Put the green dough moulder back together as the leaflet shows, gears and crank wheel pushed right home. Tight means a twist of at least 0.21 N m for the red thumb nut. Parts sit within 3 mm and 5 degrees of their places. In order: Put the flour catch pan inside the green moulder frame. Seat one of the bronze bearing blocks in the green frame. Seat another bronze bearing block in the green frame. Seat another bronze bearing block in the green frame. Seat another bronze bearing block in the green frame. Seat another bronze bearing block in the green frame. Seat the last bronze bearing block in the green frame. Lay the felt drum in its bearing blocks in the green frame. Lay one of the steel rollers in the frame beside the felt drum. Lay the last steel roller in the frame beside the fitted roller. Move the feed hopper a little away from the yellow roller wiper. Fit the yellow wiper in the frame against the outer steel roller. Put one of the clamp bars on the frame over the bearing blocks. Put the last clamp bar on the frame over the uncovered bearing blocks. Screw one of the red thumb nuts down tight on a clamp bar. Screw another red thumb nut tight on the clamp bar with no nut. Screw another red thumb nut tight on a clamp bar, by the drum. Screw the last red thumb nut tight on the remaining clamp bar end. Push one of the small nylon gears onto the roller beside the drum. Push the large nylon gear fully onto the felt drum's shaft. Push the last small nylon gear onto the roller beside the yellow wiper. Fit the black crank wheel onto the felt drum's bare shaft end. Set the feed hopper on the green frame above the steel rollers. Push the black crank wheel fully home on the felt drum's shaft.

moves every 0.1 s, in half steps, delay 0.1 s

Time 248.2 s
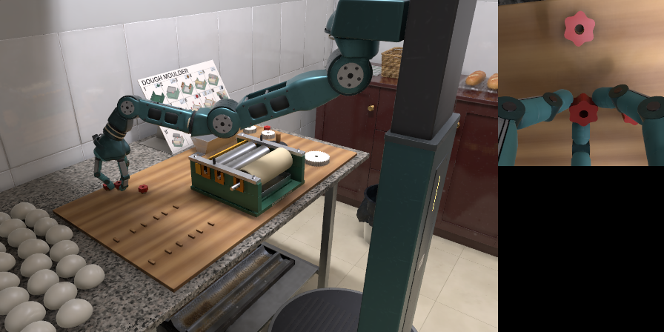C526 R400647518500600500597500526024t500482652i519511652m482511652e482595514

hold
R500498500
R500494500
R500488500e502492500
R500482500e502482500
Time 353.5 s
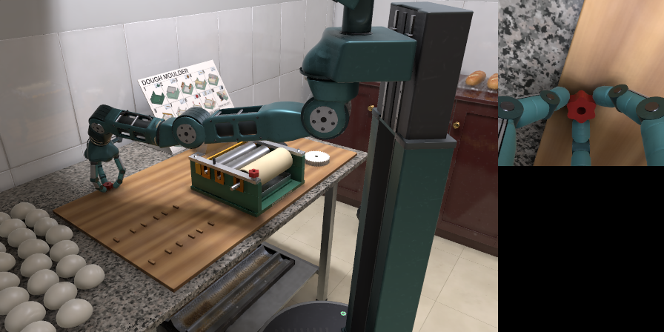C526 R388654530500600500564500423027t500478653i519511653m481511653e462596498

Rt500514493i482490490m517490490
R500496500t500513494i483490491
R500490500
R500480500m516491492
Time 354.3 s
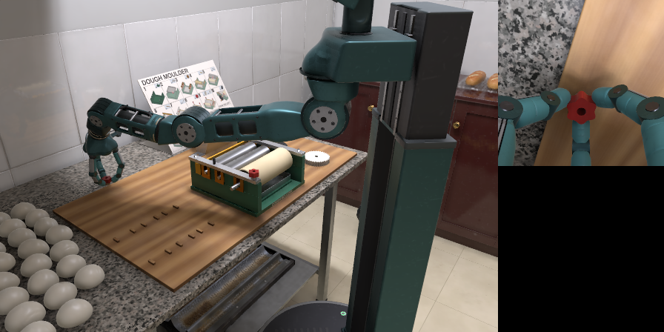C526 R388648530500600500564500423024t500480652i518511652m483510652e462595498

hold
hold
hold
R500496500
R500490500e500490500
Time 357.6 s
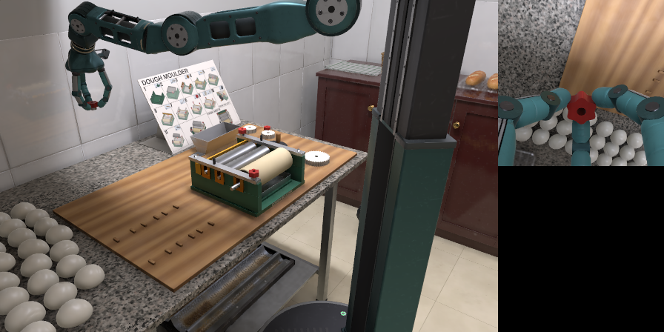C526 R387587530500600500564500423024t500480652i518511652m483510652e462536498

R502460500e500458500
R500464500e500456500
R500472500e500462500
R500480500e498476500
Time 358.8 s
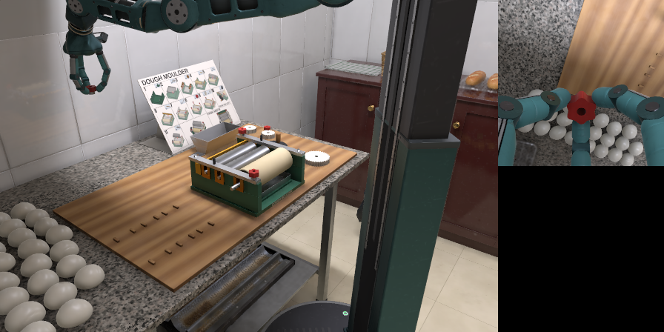C526 R391577529501600500565499424024t500480652i518511652m483510652e467524497

B451500510
B442499511
B437499513
B436499512
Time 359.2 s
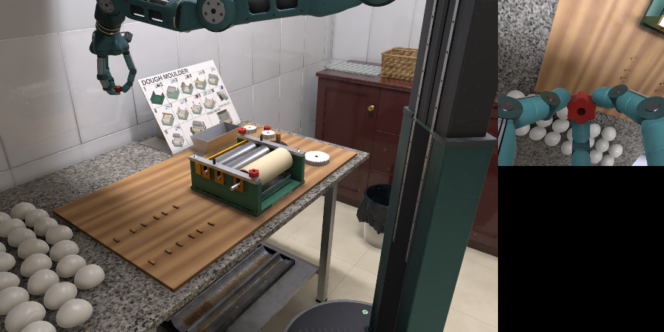C526 R414576524500600500567500426024t500480652i518511652m483510652e489524495

B437499511
B441499511
B449500510
B459500507
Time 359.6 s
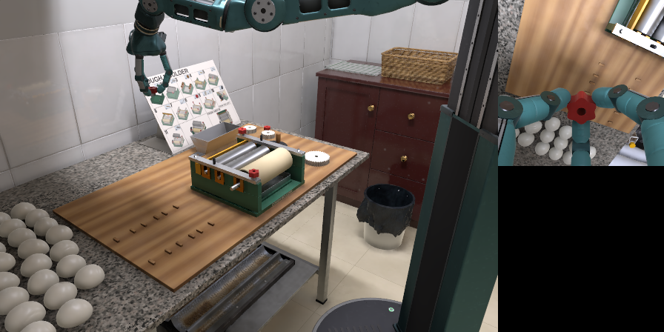C526 R438576520500600500570500428024t500480652i518511652m483510652e514524494

B471500506
B484500504
B495500499
B500500492
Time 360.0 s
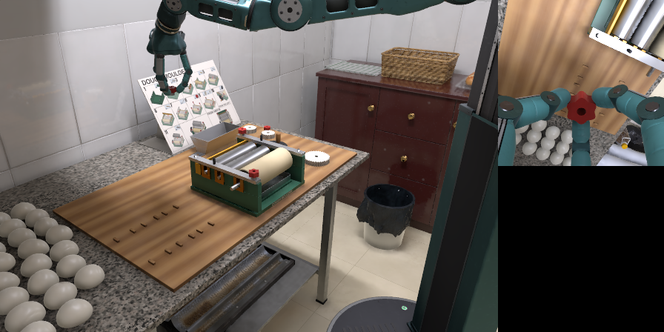C526 R446575519500600500570500429024t500480652i518511652m483510652e522524493

B501500484
B500500475
R505496503 B500500466
B500500458
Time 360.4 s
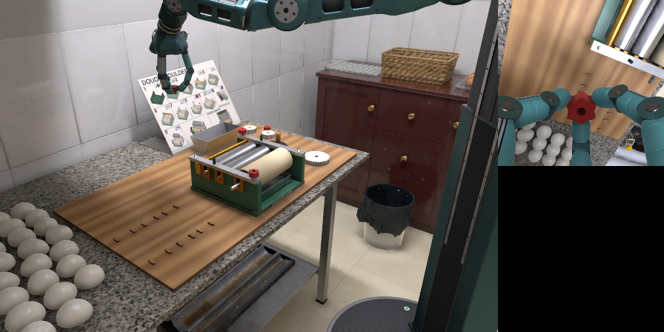C526 R448576531500600500565500424024t500480652i518511652m483510652e523524500

R501500504 B500500451
R498502502 B500500444
B500500438
R502500502500502500500 B500500432
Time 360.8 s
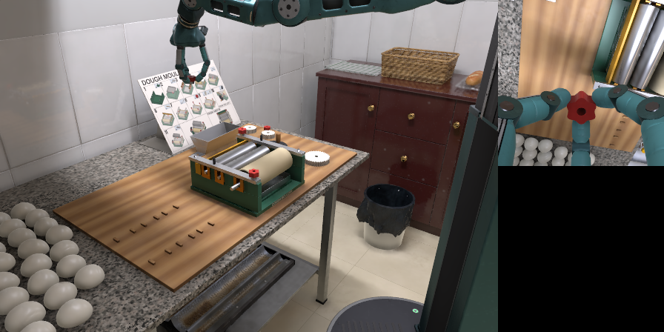C526 R459576559500600500552500415024t500480652i518511652m483510652e528524516

R502498502 B500500427
B500500424
B500500421
B500500418
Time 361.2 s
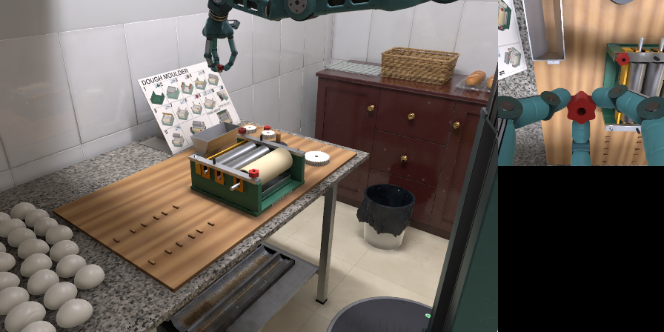C526 R478576590500600500534500406024t500480652i518511652m483510652e536523532

B500500416
R502500500 B500500416
B500500416
B500500417
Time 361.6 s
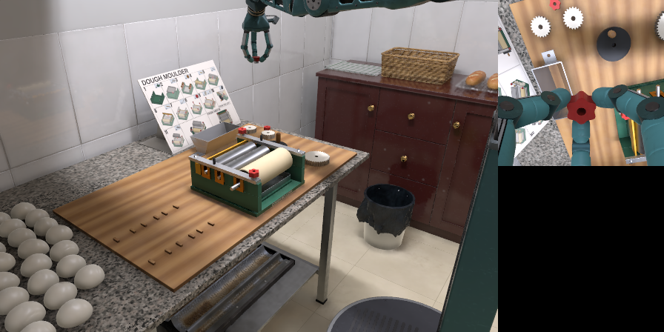C526 R510576623500600500510500400024t500480652i518511652m483510652e551523552

B500500420
B500500423
B500500427
B500500431
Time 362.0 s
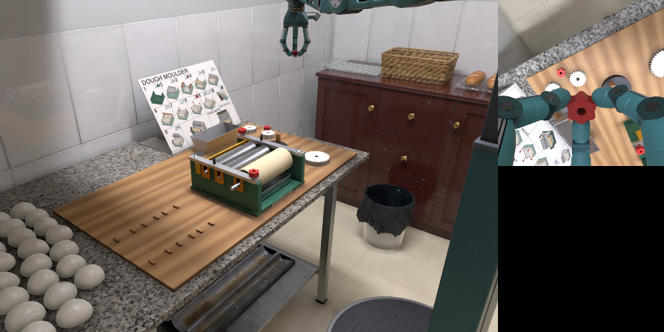C526 R551576647500600500484500401024t500480652i518511652m483510652e576524570

B500500437
B500500444
R498498498 B500500450
B500500458
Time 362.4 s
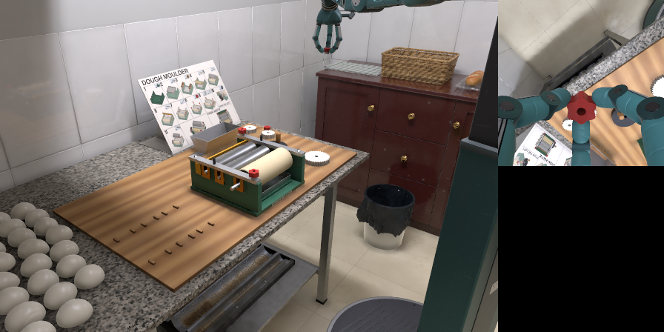C526 R579576656500600500469500405024t500480652i518511652m483510652e589524576

R496500499 B500500465
B500500474
B500500482
R498500498500498500500 B500500491
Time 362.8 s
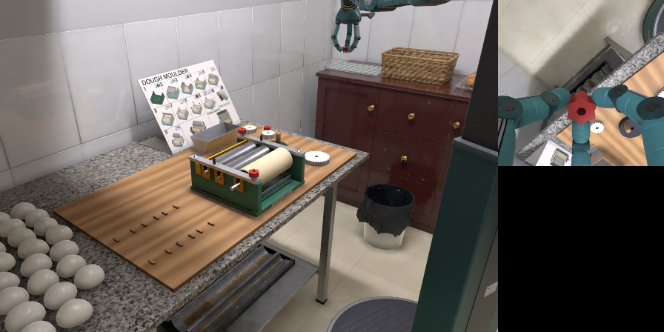C526 R595576660500600500460500409024t500480652i518511652m483510652e599523579

hold
hold
B500500500
B504500500
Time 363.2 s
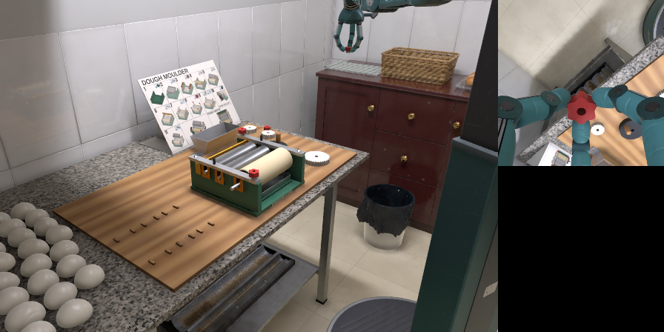C526 R597576660500600500459500409024t500480652i518511652m483510652e601524579

B515500500
B529500500
B543500500
B553500499
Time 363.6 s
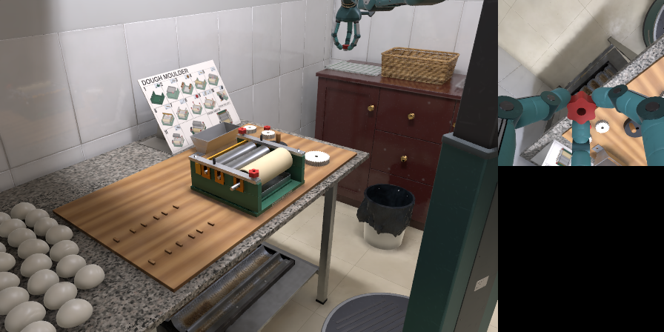C526 R594575666500600501459500409024t500480652i518511652m483510652e598524584

B559500499
B561500499
B560500499
B554500499
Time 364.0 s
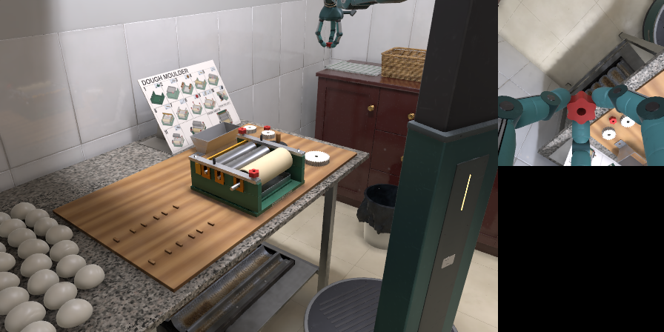C526 R582577690500600500459500409024t500480652i518511652m483510652e587524606

B545500500
B532500500
B518500500
hold
